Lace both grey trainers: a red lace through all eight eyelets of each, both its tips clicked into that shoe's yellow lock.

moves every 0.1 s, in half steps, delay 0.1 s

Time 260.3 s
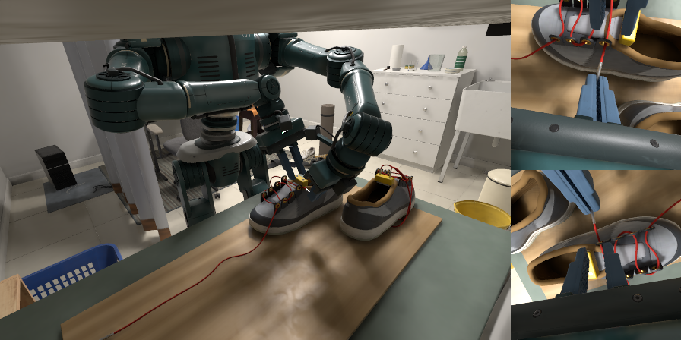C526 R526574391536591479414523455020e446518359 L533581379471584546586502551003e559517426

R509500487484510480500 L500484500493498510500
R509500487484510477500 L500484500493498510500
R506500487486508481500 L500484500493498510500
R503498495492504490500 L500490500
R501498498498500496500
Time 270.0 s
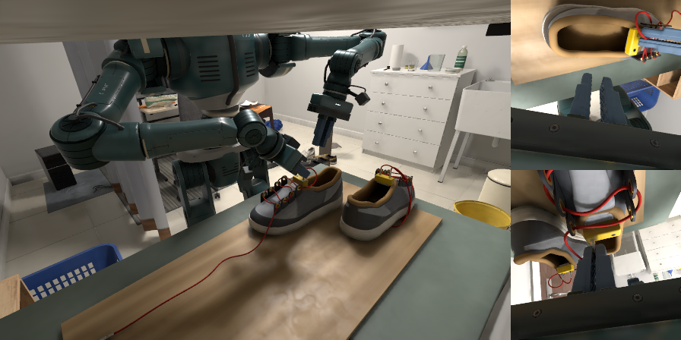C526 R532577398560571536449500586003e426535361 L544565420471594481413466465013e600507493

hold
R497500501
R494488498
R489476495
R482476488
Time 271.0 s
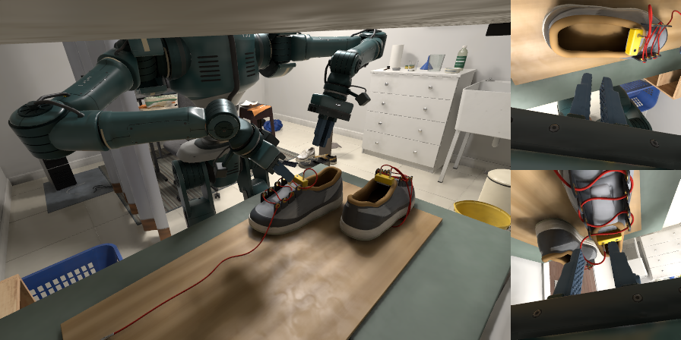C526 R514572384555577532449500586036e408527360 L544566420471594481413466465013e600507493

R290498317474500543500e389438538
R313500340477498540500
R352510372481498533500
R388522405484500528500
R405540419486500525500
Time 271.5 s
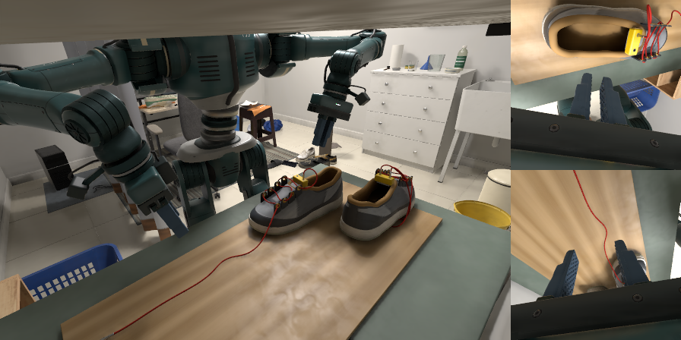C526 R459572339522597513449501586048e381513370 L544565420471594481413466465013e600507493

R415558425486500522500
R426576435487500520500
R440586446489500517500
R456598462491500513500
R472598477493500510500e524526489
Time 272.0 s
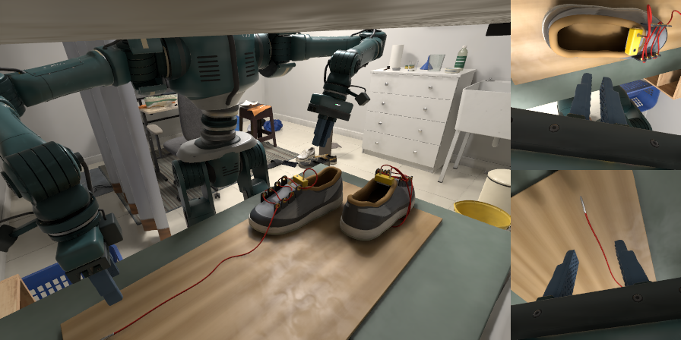C526 R439588322505600503448500586048e382516370 L544565420471594481413466465013e600507493

R486562488496500507500e517514492
R495522497
R500502500
hold
R501502498500500500467
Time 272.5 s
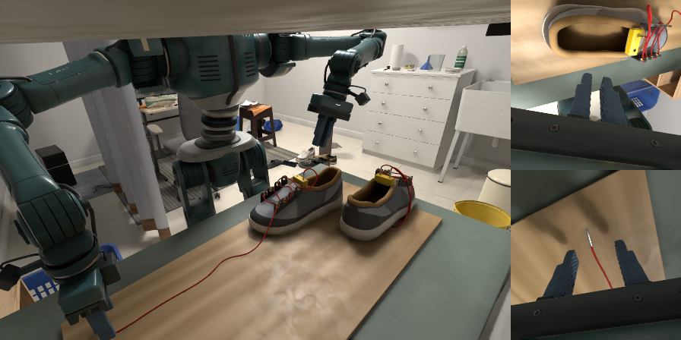C526 R435602319500600500448500586048e385519368 L544565420471594481413466465013e600507493

R503506499
R504508498
R502510497
R502510497
R504510498
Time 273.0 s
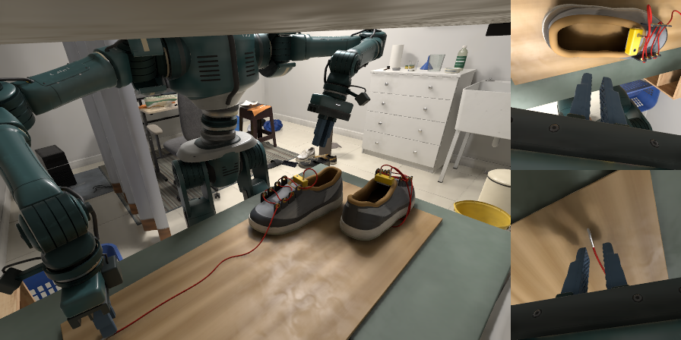C526 R436603319500600500448500586015e386520368 L544565420471594481413466465013e600507493

R504510498
R504512498
R502512497497500501500
R501510498
R500508500
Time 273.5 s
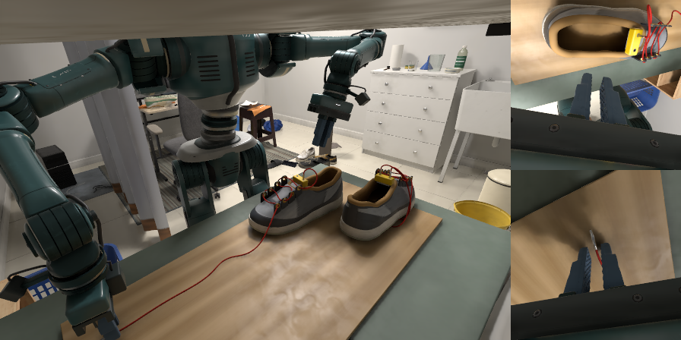C526 R437606318500600500448500586015e388522367 L544566420471594481413466465013e600507493

R499508502
R500506500
R500504500
R500500500
hold
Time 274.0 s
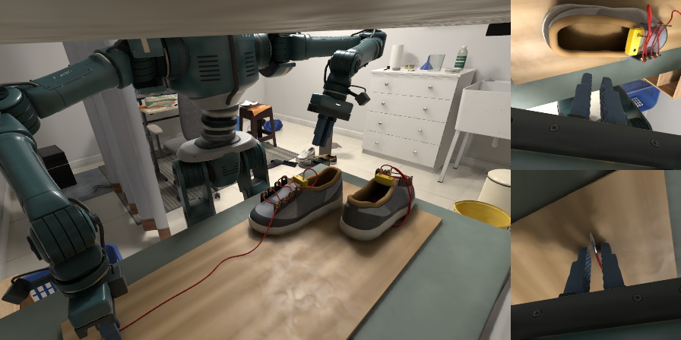C526 R437608318500600499448501586015e388522367 L544566420471594481413466465013e600507493

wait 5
R500500500500500500485
hold
hold
hold
hold
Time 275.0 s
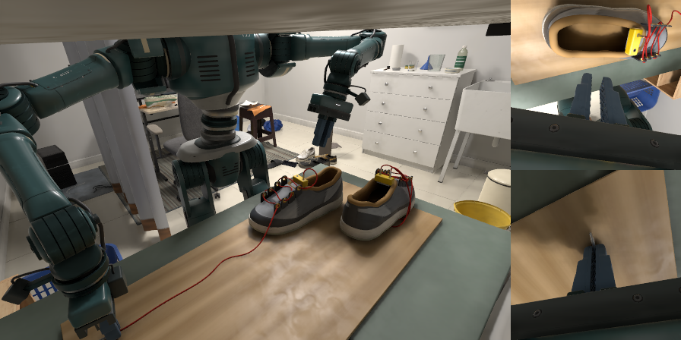C526 R437608318500600499448501586003e388522367 L544565420471594481413466465013e600507493

hold
R501480498
R501462498 L501500498
R500454500 L500500493498500499500
R504454505502502501500 L500500486498498496500
R522450524503516502500 L493500481497496493500
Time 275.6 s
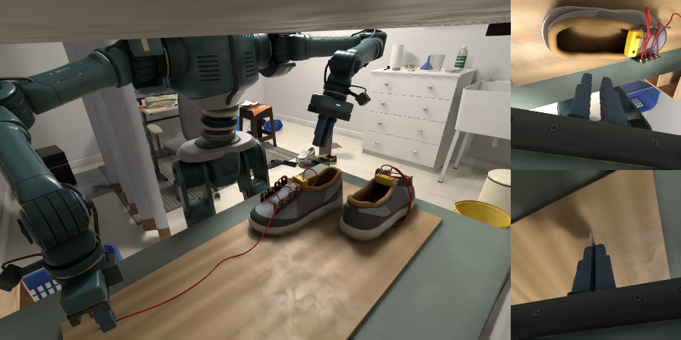C526 R437600318500600499449501586003e386520368 L544566418472594480412466465013e600507492

R545448551505536503500 L487500480497496491500
R571448578507556504500 L483500482495496490500
R591450598508570505500 L479500484495496490500
R594454602507574507500 L481500485495496490500
R586462595506568509500 L483500486495496492500
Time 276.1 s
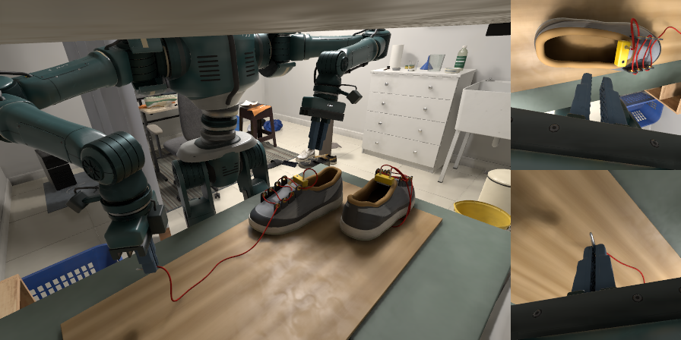C526 R455586337497600504494496600003e388517366 L540566413481595476411473463013e600506484

R580468586506562509500e557502475 L483500489495496492500
R581470584506562509500e564500475 L483500489495498492500
R588470591503566509500 L476502489493496488508
R602468607504572512500 L464506486491492480500
R612464614505576515500 L452508483488490475500
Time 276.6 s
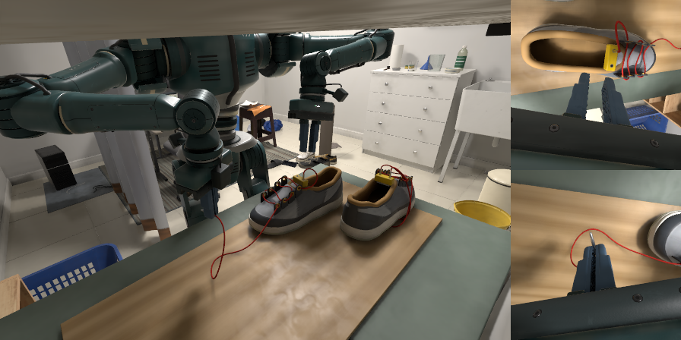C526 R483575365493599511560495580003e411519358 L533566410495595469410482459021e597506470

R605470602503566514500 L437510480483486467500
R590480585501548510500 L423514479477484461500
R569490562501528506500 L421510475477486466500
R551496538 L430506476482488476500e400524394
R539502525 L447504479490492486500e422522432
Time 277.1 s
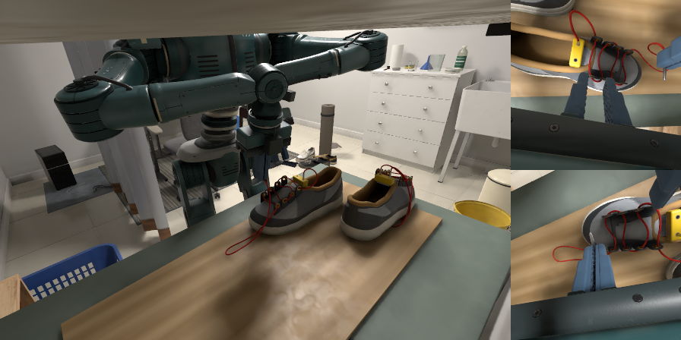C526 R505571385490598515585500552003e436521357 L515569404524585454413498450021e578509440

R528504516 L461502479496498495500
R516504508 L472500477
L478500479
L485500478
L493500478
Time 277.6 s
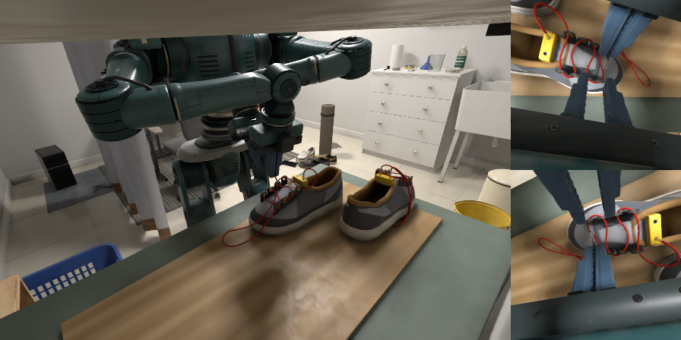C526 R510571388491598515585500552003e443521359 L506569398529583452414500449021e564512429

L497500486
hold
hold
R500500500500502500500
hold
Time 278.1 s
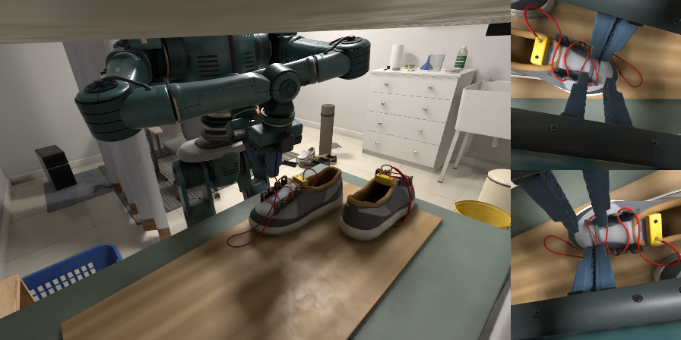C526 R510571388491598516586500552003e443521359 L505569396529583452414500449021e563512428

hold
L504502493500498500492
L508504488
L509506487
L508506488
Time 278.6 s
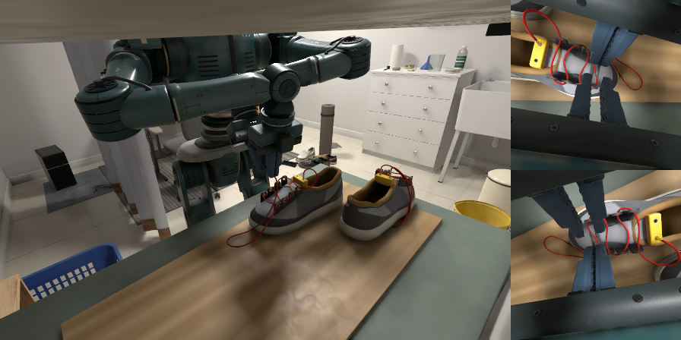C526 R510571388491598516586500551003e442522359 L506570394529583452415500448013e564512428

hold
hold
L500500500500500500488
hold
hold
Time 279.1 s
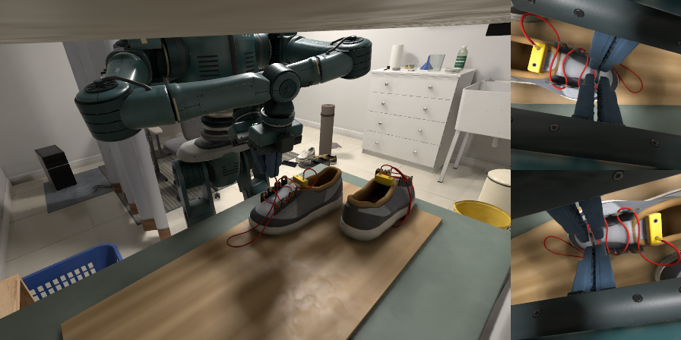C526 R510571388491598516586500551003e442522359 L507570393529583452415500448004e564512429

hold
hold
hold
R500500500500500500510
hold
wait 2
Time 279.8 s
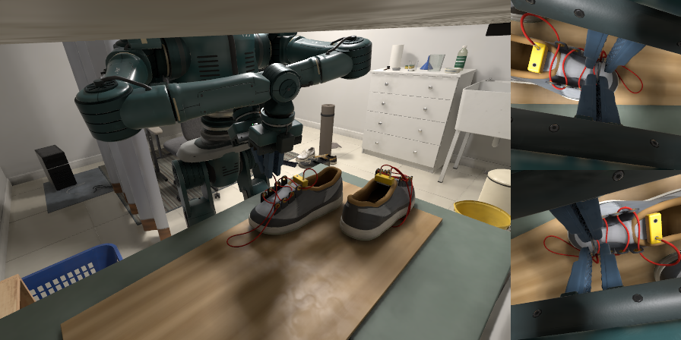C526 R510571388491598516586500551013e442522359 L507570393529583452415500448003e564512429

hold
R505500492
R511498483500500500508
R511498483504498501500
R507500490510498499500
R503500495521498501500
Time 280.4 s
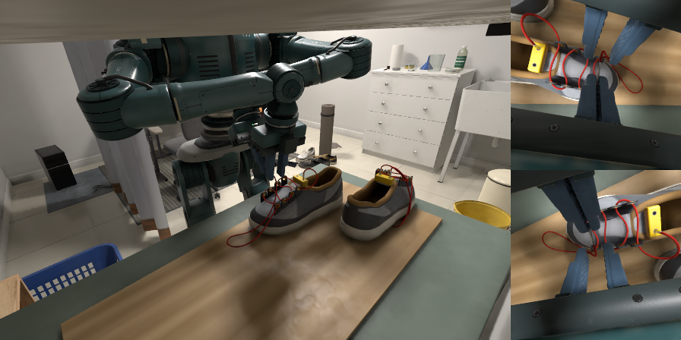C526 R512571385491598517585499552021e443521359 L507570393529583452415500448003e564512429

R501500496532498502500
R501502498546496503500
R501502498554496504500
R501502498563494503500
R501502498571494501500
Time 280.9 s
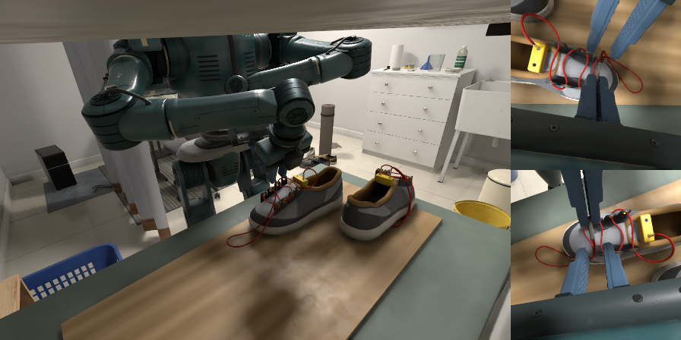C526 R512571384488586550584483551021e443527360 L507570393529583452415500448003e564512429

R499500497549498501500
R501500498517500499500
hold
hold
R493506514498500503492
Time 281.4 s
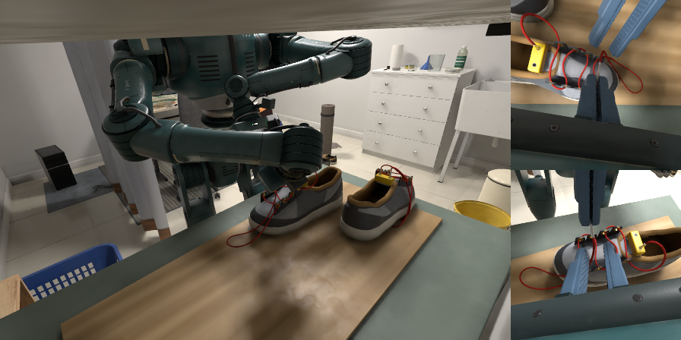C526 R512571384486563576583465544021e447533363 L507570393529583452415500448003e564512429

R487508527
R486506525501500503500
R490502515
hold
R501500503
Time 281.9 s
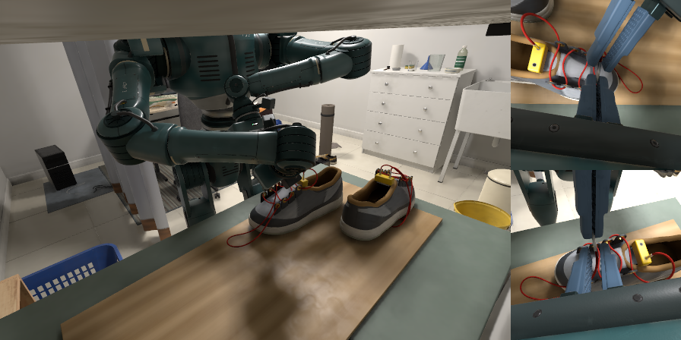C526 R510573389485563576584467544013e444534363 L507570393529583452415500448003e564512429

R500500500500500500488
R500500500
hold
hold
hold
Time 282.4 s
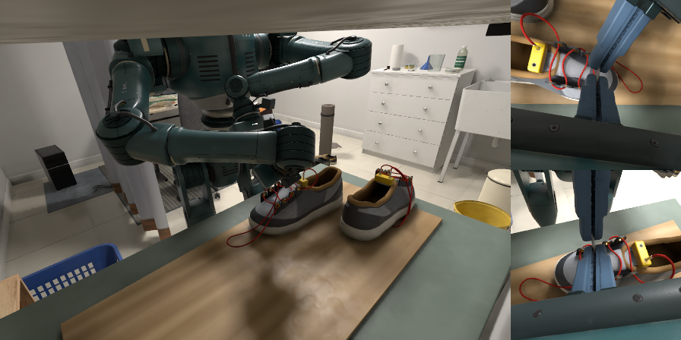C526 R510573389485563576584467544003e444534363 L507570393529583452415500448003e564512429

hold
L500498500500500500510
hold
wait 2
R501500498 L498500503
R504502493 L492498512
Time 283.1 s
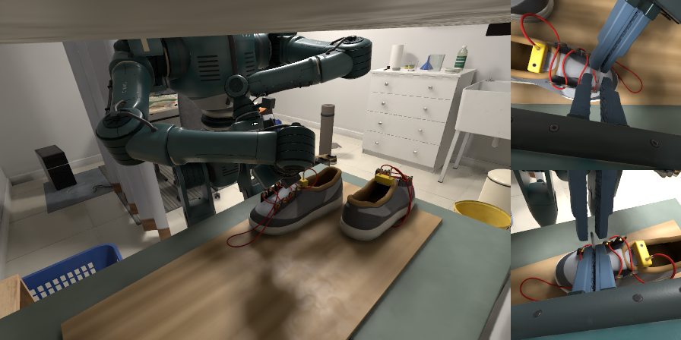C526 R510573389485563576584467544002e444534363 L507570393529583452415500448013e564512429

R503502492499500497500 L492500516503500502500
R495500492499500494500 L496504517506498506500
R487498491499498487500 L505504515511496509500
R482496488499498483500 L517502514514498512500
R478496486498498477500 L533500515516500513500
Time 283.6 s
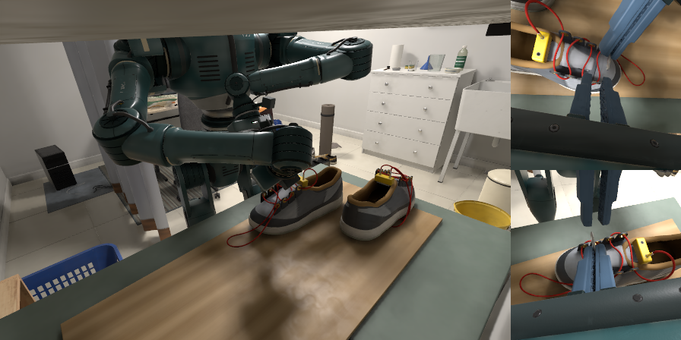C526 R509573387488565575581463545002e442534363 L506570397526586456415499447013e566513430

R478498486499496473500 L548496517517502514500
R482498488497496467500 L556494520519502515500
R485498490496494466500 L561492523518500516500
R492498495494492465500 L560492525515500517500
R499498502494492462500 L558492528513502516500
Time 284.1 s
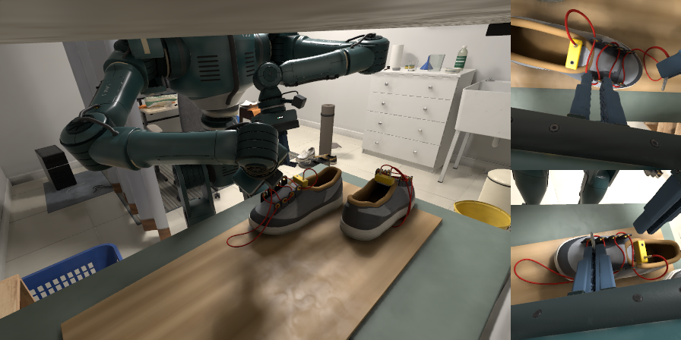C526 R503572384505568573564442550002e426536361 L521569403512595473415495447013e586511449

R506500506491488458500 L551494528512502515500
R511500509487486454500 L545494527509502515500
R515500514482482447500 L540494526508506517500
R518498519478480443500 L537494527505510518500
R524498523473476439500 L536496529501512520500
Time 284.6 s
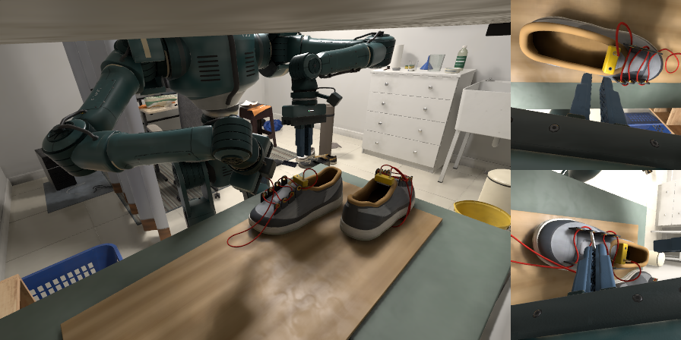C526 R506572386526571565526430566002e416540364 L534567410496598482414487450013e596510469

R527500527468474436500 L535496530500514522500
R532500531460472433500 L532494531497516522500
R536500533454472432500 L531494530493516522500
R541500536449470431500 L522496524493514517500
R543500540443470430500 L511498512
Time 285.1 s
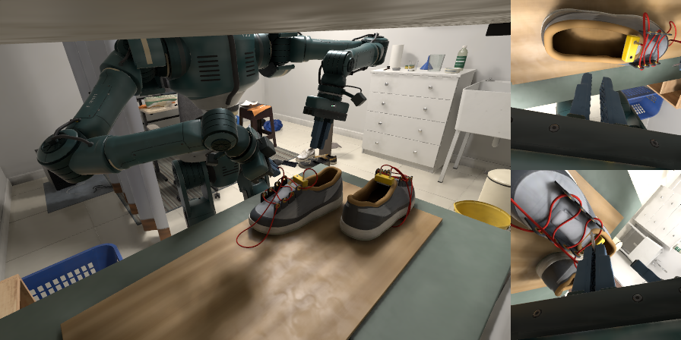C526 R514572393552569551473456586002e411545368 L543566418475595482413470462013e600511489

R534500532455476444500
R516500515479490474500
R505500503494498494500
R500500500 L500500500
hold
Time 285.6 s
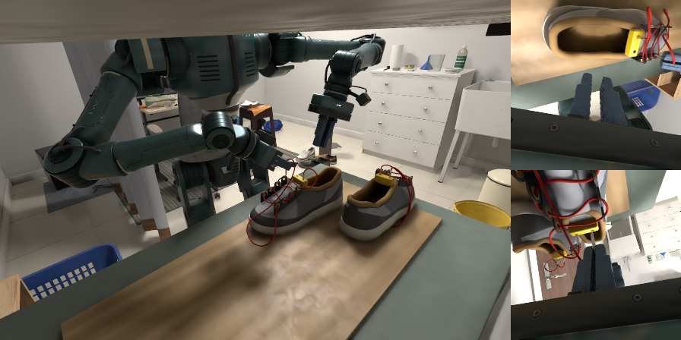C526 R521572400569560540449500586002e409550371 L544566419471594482413466465013e600512493

hold
hold
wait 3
R518502509500498500500
R534506517
R534506517500498500500
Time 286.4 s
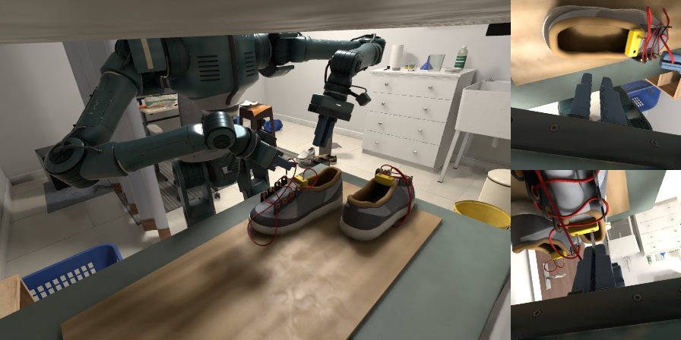C526 R522572400568560541448500586002e411550371 L544565419471594482412467465013e600512493

R525506514500498500500
R514506507
R507506504
R503508502
R502508501
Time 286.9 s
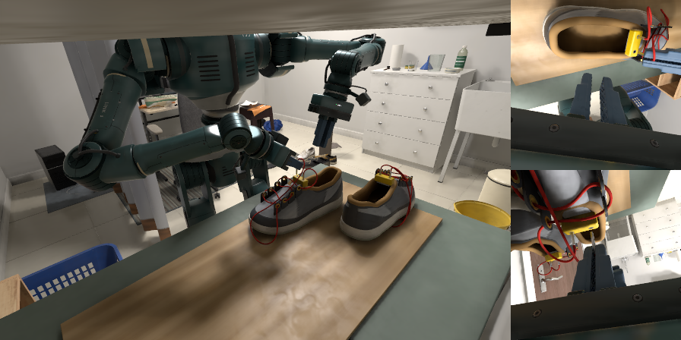C526 R528574403568561542447500585002e417552372 L544566419471594482412467465013e600512493

R500508500
R500508500
R500510500
R500512500
R500512500
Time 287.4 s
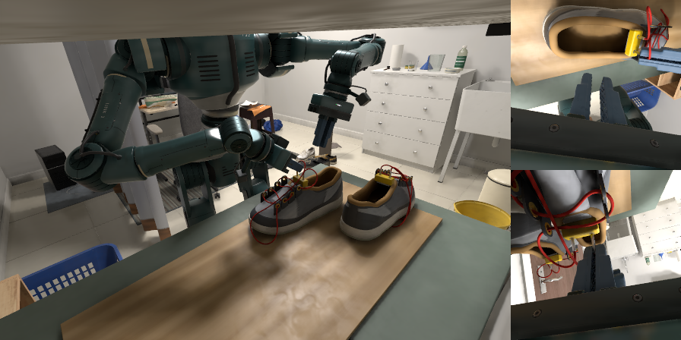C526 R529576404568560542447500585002e417553372 L544565419471594482412467465013e600512493

R500516500
R500518500
R500518500
R501514498
hold
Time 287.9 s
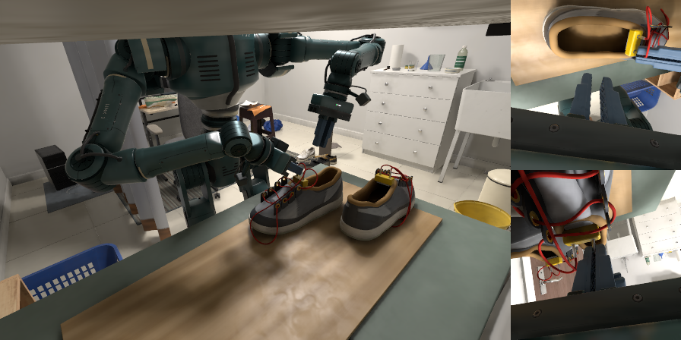C526 R529578404568560542447500585002e417554373 L544566419471594482412467465013e600512493

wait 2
R501506498
R501502498
R501500498
R501498498
R501496498
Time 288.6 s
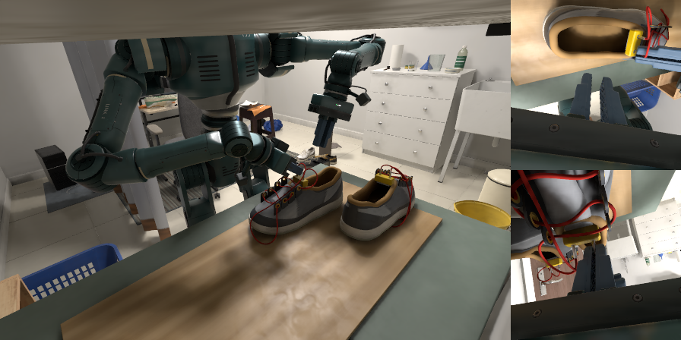C526 R529578404568560542447500585002e417554373 L544566419471594482412467465013e600512493

hold
hold
hold
hold
R500500500 L514498497499498497540
R499500502500500500510 L528496494501496491540
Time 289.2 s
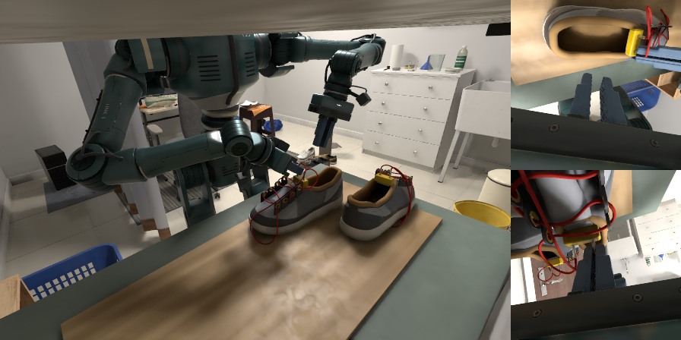C526 R529577403568561542447500585002e417554373 L545565419471594482412467465013e600511493

L538494494502494487540
R498500499 L544494491502492487535
R492492495 L550494490502492487500
R485484490 L553494489503492485500
R478482486e479480489 L554492490502490482500
